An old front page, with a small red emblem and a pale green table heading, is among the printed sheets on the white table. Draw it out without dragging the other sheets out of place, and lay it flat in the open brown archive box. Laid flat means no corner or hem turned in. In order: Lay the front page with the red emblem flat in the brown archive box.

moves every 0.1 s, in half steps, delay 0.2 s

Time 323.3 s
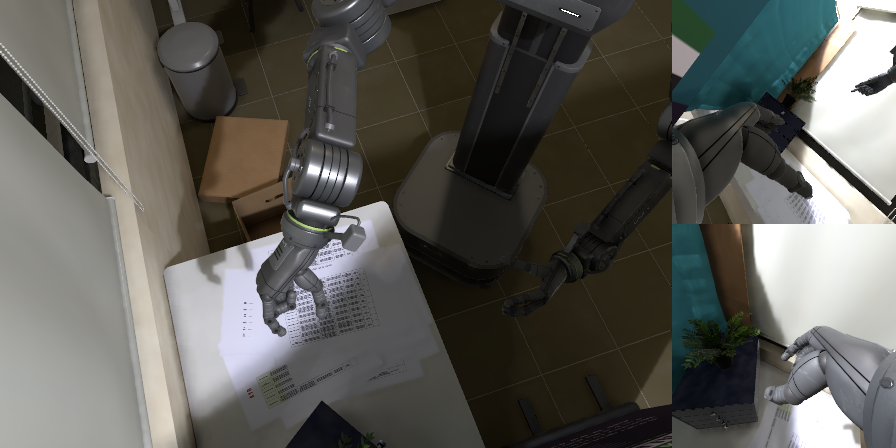C566 R481672294523583449409500458028t512512605i513567606m505536562r492534556l482533550e500648402 L570747329401500510510524597081t513510603i518411604m503411605r489410602l476412586e656713394

R501554504e505556497 L500554502e498556500
R501554504e502556499 L500554502e499556498
R501554504e502554499 L501554502e500556498
R499556504e502556499 L501556502e499556498
R499552504e503554497 L500554502e500556500
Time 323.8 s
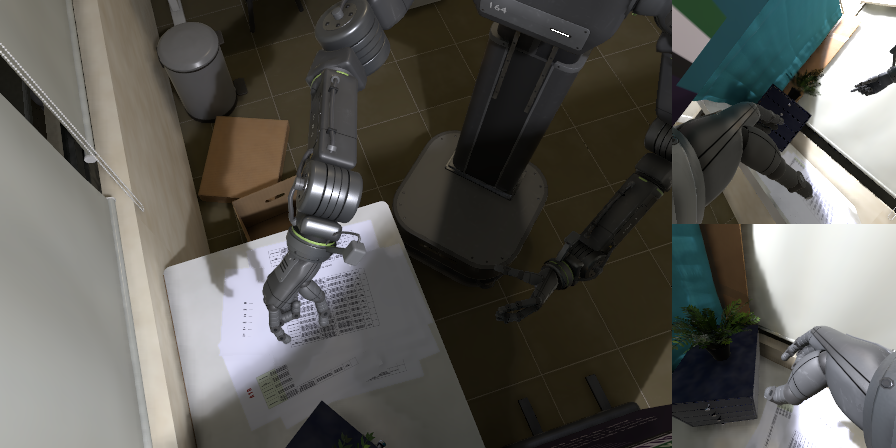C566 R481684294523583449409500458028t512512605i513567606m505536562r492534556l482533550e500660402 L570758329401500510510524597081t513510603i518411604m503411605r489410602l476412586e655725394

R499554504e505556497 L500554502e498558500
R501554504e502556499 L500554502e498558500
R501556504e502556499 L500556502e499558498
R501556504e502556499 L500556502e499558498
R501558504e502558499 L500558502e499558498
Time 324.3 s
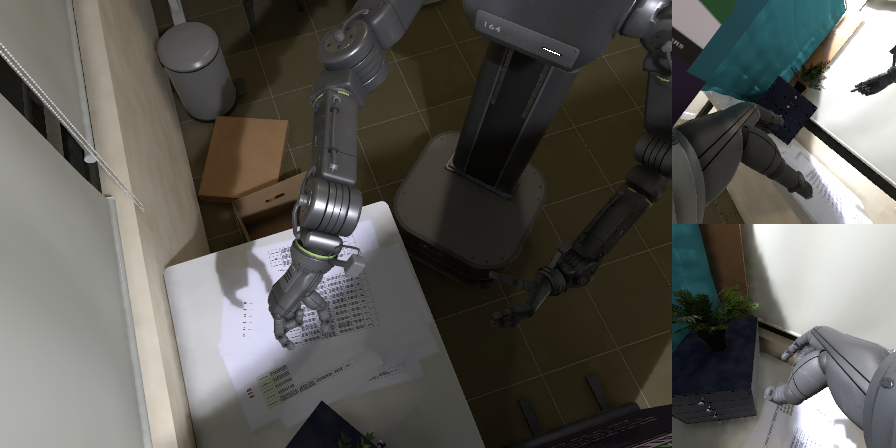C566 R481695294523583449409500458028t512512605i513567606m505536562r492534556l482533550e500671402 L570770329401500510510524597081t513510603i518411604m503411605r489410602l476412586e656736394

R499556504e505558497 L500556502e500558500
R499558504e505560497 L501558502e498558500
R501556504e505558497 L501556502e498556500
R501554504e502554499 L500554502e499556498
R501554504e502554499 L500554502e499556498
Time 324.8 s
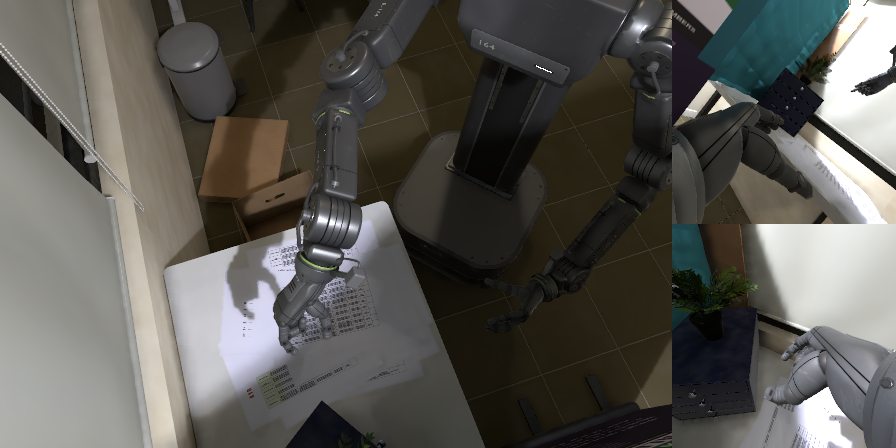C566 R481707294523583449409500458028t512512605i513567606m505536562r492534556l482533550e500683402 L570782329401500510510524597081t513510603i518411604m503411605r489410602l476412586e656748394

R499550504e503552497 L500550502e500556498
R499542504e505550497 L500544502e506554501
R501532504e505540497 L500534502e506544501
R501520504 L500520502e504530501
Le500514498
